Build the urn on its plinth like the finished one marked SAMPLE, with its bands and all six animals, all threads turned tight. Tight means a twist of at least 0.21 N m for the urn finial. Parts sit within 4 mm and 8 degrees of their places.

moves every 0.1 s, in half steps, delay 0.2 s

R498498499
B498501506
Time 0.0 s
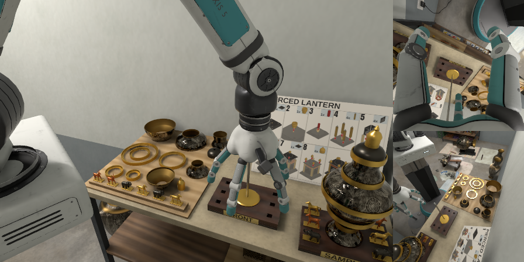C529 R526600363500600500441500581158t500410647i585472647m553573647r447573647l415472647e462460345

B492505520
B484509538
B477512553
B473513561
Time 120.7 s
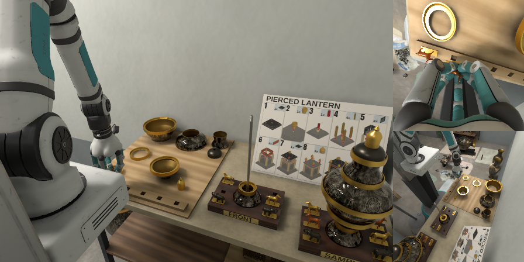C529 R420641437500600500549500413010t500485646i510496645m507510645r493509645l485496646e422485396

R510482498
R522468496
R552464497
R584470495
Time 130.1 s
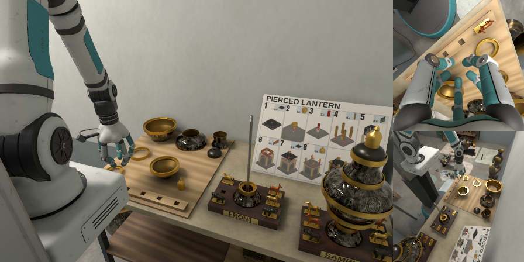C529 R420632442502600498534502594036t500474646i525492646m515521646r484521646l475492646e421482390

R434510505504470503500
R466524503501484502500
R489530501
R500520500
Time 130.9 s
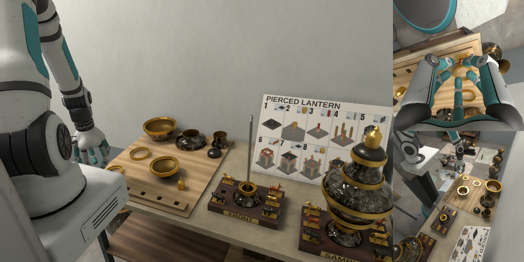C529 R405637443501600500510500600036t500474646i525492646m515521646r484521646l475492646e414485395

hold
R504498498
R505498497
hold
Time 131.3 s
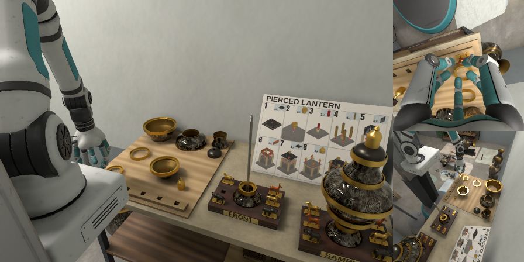C529 R405637443501600500510500599036t500474646i525492646m515521646r484521646l475492646e414485395

hold
hold
R497516499500504500500
R497536499501506502500
R497546499
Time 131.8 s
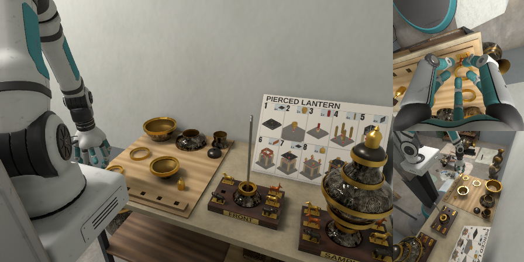C529 R405637443501600500510500599036t500474646i525492646m515521646r484521646l475492646e414486396

R499544498
R501534497
R503522496
R501510497
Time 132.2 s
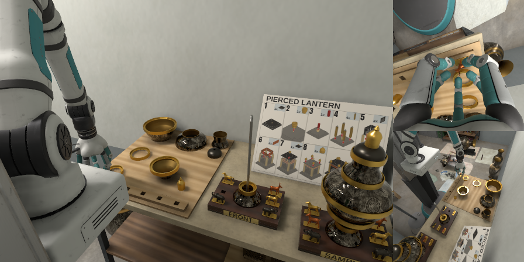C529 R404647443500600500513500599036t500474646i525492646m515521646r484521646l475492646e412492403

hold
hold
Rt500501500i499500500m500499500r501499500l502500500
Rt500505500i496501500m497496500r503497500l505501500
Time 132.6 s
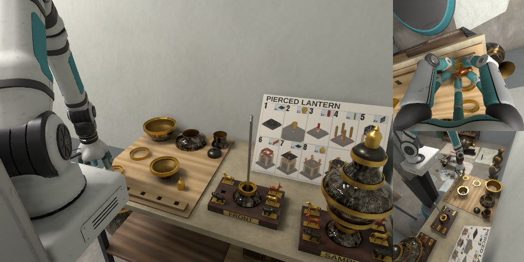C529 R404649443500600500513500599036t500474646i525492646m515521646r484521646l475492646e412493404

Rt500508500i493502500m495493500r505494500l508502500
Rt500510500i490503500m494491500r506492500l510503500
Rt500502499i497501499m498496498r502497499l504501498
Rt500503499i495502498m497495498r503496498l506502498
Rt500503499i495502498m497495498r503496498l505502498
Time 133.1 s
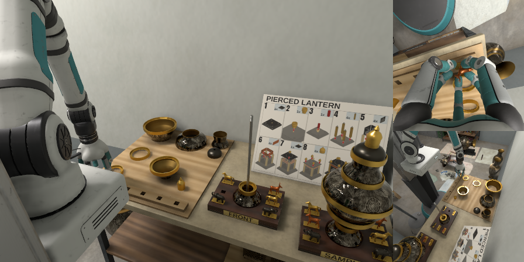C529 R404649443500600500513500599020t500483647i518494647m510515647r489515647l483494647e412493404

hold
hold
Rm499497498
hold
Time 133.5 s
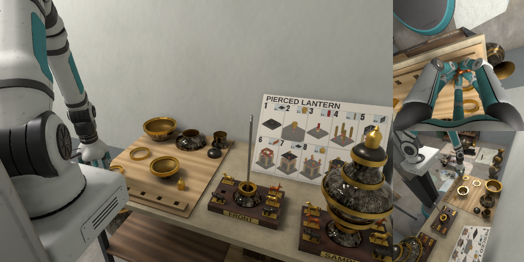C529 R404649443500600500513500599013t500485645i515494646m508513646r492511645l487496645e412493404

hold
hold
hold
hold
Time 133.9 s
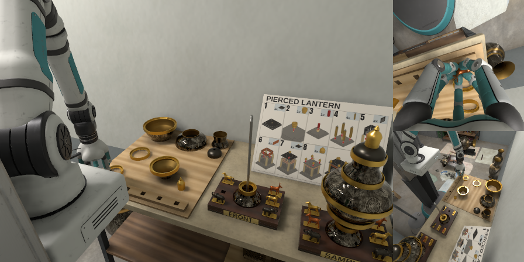C529 R404649443500600500513500599012t500486645i515494646m508513646r492511644l487496645e412493404

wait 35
R502496499
R502486499
R501474497
R502462495
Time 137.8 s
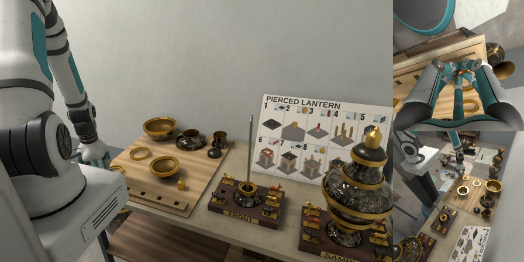C529 R405649443500600500513500599012t500486645i515494646m508513646r492511644l487496645e412492404

R501458497
R501472497
hold
hold
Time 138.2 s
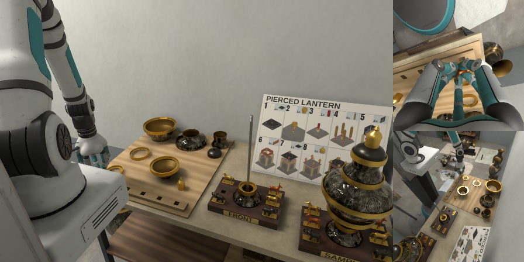C529 R405642443500600500513500599012t500486645i514494646m508513645r492511644l488496645e414488398

hold
hold
R507482497500508500500
R515470495502516499500
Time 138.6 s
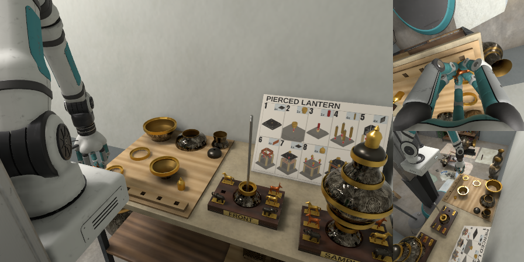C529 R405641443500600500513500599012t500486645i514494646m508513645r492511644l488496645e414488398

R529472491502534499500
R545484487500550500500
R558492486500562500500
R566496484500568500500
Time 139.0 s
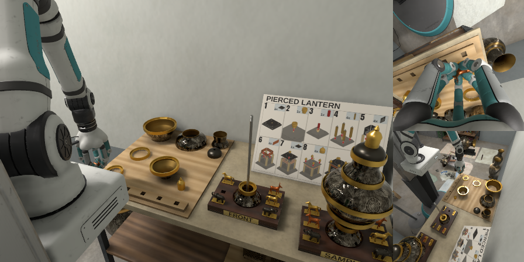C529 R409637442500600501531499595012t500486645i514494646m508513645r492511644l488496645e417484394

R570496484500570500500
R574496483502570499500
R579492480502570499500
R587486478500570500500
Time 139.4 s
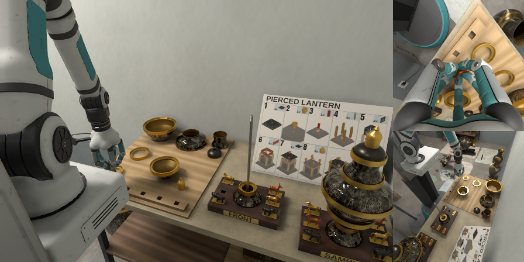C529 R423636440500600500572500569012t500486645i514494646m508513645r492511644l488496645e424483392

R595482477500570500500
R603480475500568500500
R611478474502568499500
R619480475500570500500
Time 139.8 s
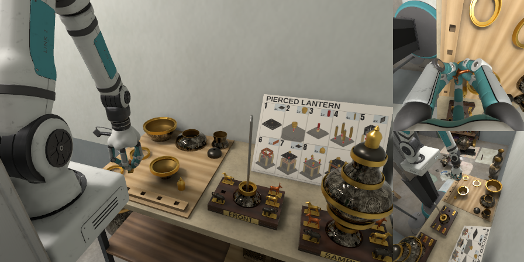C529 R442634435500600501597500524012t500486645i514494646m508513645r492511644l488496645e433481387

R622484473500570500500
R623492475500568500500
R619498475499568498500
R611500478499570498500
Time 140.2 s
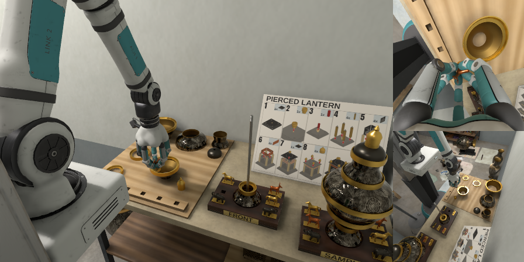C529 R467630430499600502596501472012t500486645i514494646m508513645r492511644l488496645e444481382

R599498480500570500500
R589496482500568500500
R580492482499568498500
R574488483499570498500
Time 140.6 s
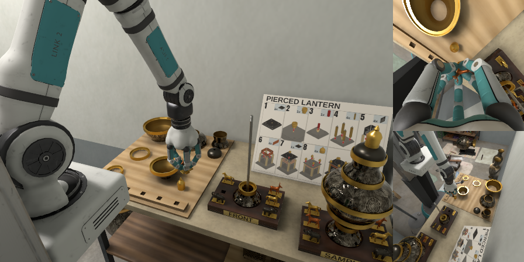C529 R490630426499600502570502428012t500486645i514494646m508513645r492511644l488496645e453484381

R566486486500570500500
R562486486500570500500
R556490487500566500500
R548498488500560500500
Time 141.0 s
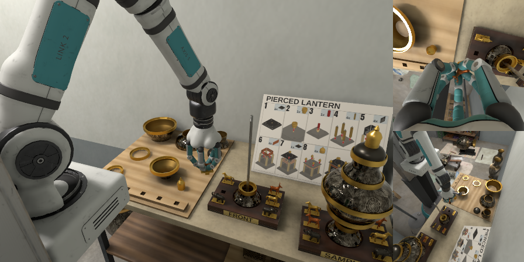C529 R505628423499600502525502403012t500486645i514494646m508513645r492511644l488496645e459485379

R534512493502542499500
R520530495500524500500
R507550497499512498500
R501564497
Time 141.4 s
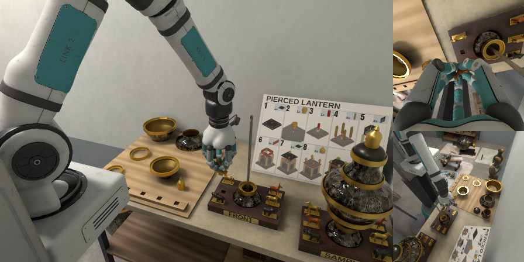C529 R514630421500600503488503401012t500486645i514494646m508513645r492511644l488496645e464489380

R499560498
R499546498
R499522498
R497506499
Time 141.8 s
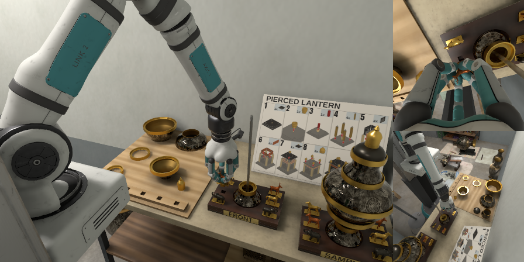C529 R515642421500600502484502401012t500486645i514494646m508513645r492511644l488496645e471495385

hold
hold
hold
hold
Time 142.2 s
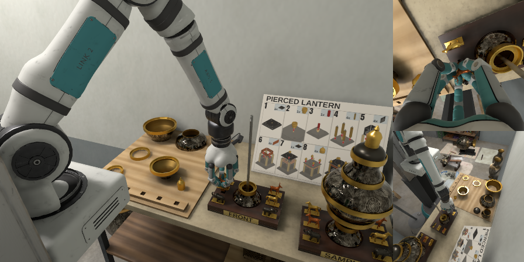C529 R515644421501600502484502401012t500486645i514494646m508513645r492511644l488496645e471496385

hold
hold
R496498497
hold
R499498498
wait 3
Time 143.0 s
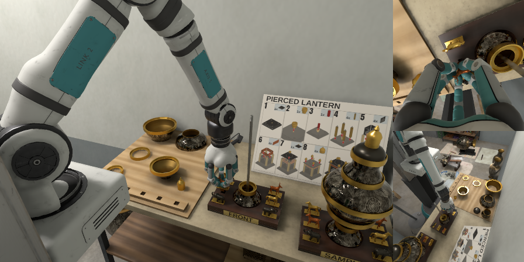C529 R515644420501600502484502401012t500486645i514494646m508513645r492511644l488496645e471496385

R499504498
R500510500
R500514500501500502500
R500512500
hold
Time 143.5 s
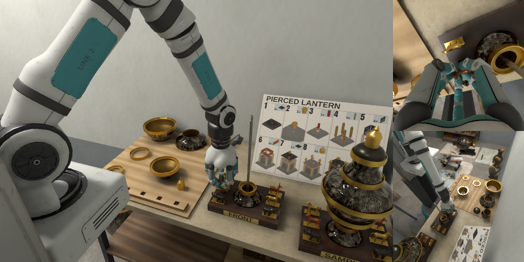C529 R515646421500600502484502401012t500486645i514494646m508513645r492511644l488496645e472497386

hold
hold
R498504496
R499510498
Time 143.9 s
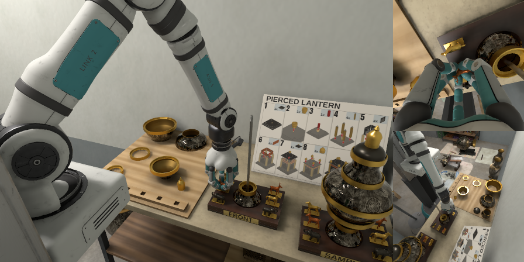C529 R515647421500600502484502401012t500486645i514494646m508513645r492511644l488496645e473498387

R499508498t500498500i501501499m501499500r498502501l498499500
Rt500493501i505500501m504503501r496506502l493498501
Rt500491501i508499501m506506501r494508502l490497502
Rt500492501i508499501m506506501
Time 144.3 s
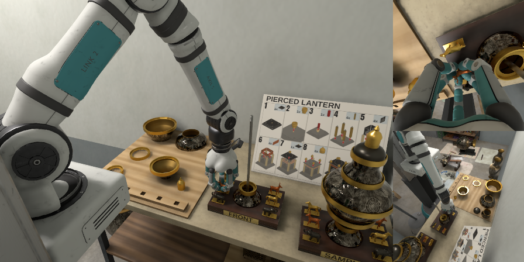C529 R515649421500600502484502401015t500484646i515494645m508513646r491512645l486496645e474499387

Rl494498501
Rr498502500
Rr499501500
hold
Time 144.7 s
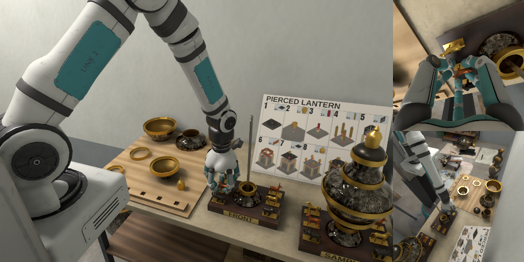C529 R515649421500600502484502401031t500476647i523493646m514519647r486519646l477493647e474499387

hold
R499470498
R500444500
R497436499
R497448499
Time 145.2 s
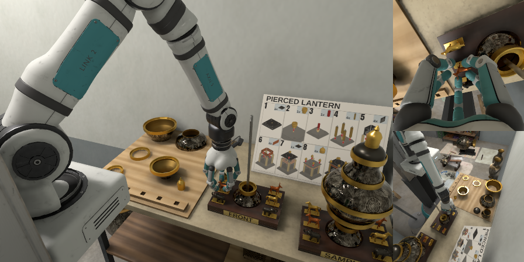C529 R515643421500600502484502401032t500476647i523492646m514519647r486519646l477493647e471495385

R500468500
hold
hold
R499498498
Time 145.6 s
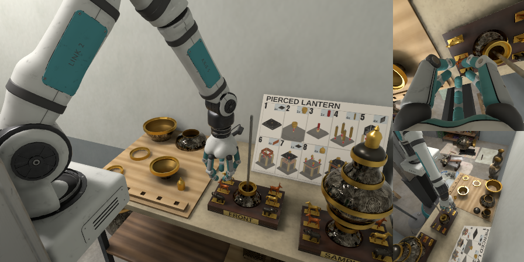C529 R515636421500600502484502401032t500476647i523492646m514519647r486519646l477493647e467491382

Rr500501500
Rt500491503i512496504m505508503r494508503l487496504
Rt500469506i540487506m518525506r482525506l456486505
Rt500449504i573476494m529540504r471539504l433478497
Rt500448498i574476483m531542498r469542498l424475479
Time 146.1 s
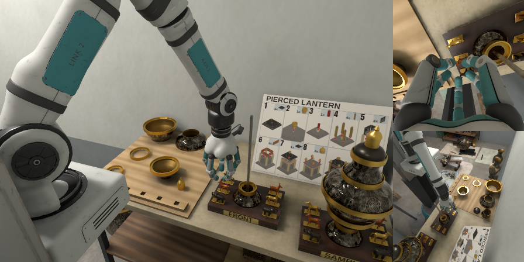C529 R515636421500600502484502401040t500472648i528491648m516523648r484523648l472491649e467491382

Rt500462494i550484481m524533494r476534494
Ri522493486m514519494
Ri508497493l488496491
Ri506498495
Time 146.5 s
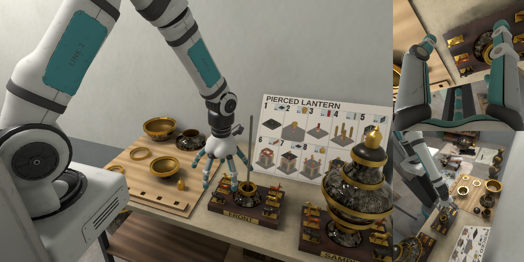C529 R515636421500600502484502401151t500415648i604466637m549567649r451567649l395466635e467491382

Ri506498495
hold
Rt500504500i505498495m499499500r501498500
R494498501499498498500t500508500i504499496m497496500r503495500
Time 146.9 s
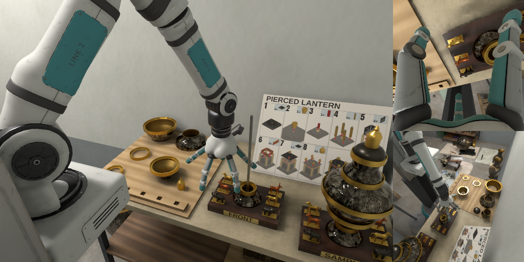C529 R515636421500600502484502401158t500410647i608465633m552572647r448573647l387463629e467491382

R489498505498496496500t500510500m495493500r505493500
R485498510498494496500t500510500m494491500r506492500
R483498510496492497500t500508500m494491500r506492500
R479496512496492495500t500506500m494491500r506491500
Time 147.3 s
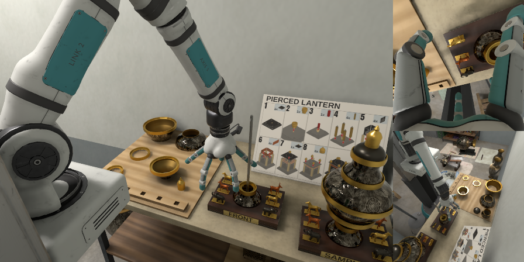C529 R514636422501600501486502401148t500419647i610464632m549567647r452567647l387463629e466491383

R476496514496490495500t500505500m493491500r506491500
R470496516496488495500t500505500m493491500r506491500
R467496520493488494500t500506500m493491500r507491500
R466496523493488494500t500507500m493491500r507491500
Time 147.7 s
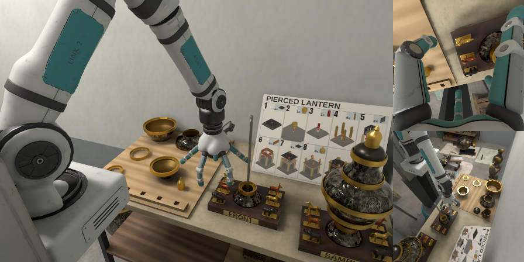C529 R509636425504600498493499400125t500428647i610464632m541556647r459557647l387463629e462490385

R463496524493486494500t500507500m493491500r507491500
R462494522493486494500t500508500m493491500r507491500
R462494522491486495500t500508500m493490500r507490500
R463494524491486495500t500508500m493490500r507490500
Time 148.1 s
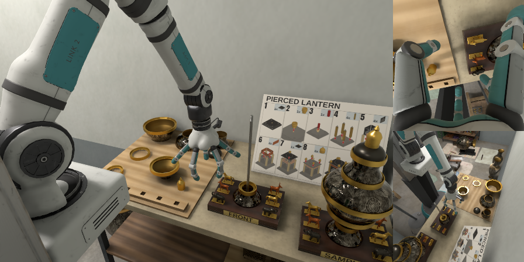C529 R502635430509599494503493400102t500436647i610464632m533546647r467546647l387463629e457489389

R461494525491486495500t500508500m493490500r507490500
R460494523491486495500t500509500m493490500r507490500
R462494522491486495500t500510500m493490500r507490500
R463494524492488497500t500511500m493490500r507490500
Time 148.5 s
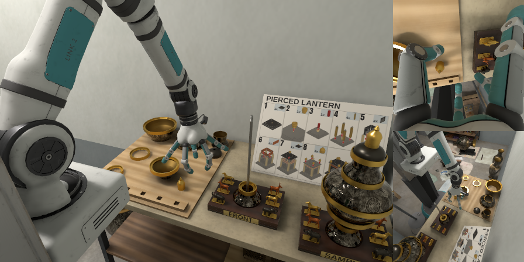C529 R494634435514598488513486402077t500446647i610464632m525534647r475535647l387463629e452490393

R463494524492488497500t500511500m493490500r507490500
R463494524492486497500t500512500m495493500r507490500
R463496524491486495500t500512499m496495499r504495499
R462498522489486496500t500512499m497496499r503496499
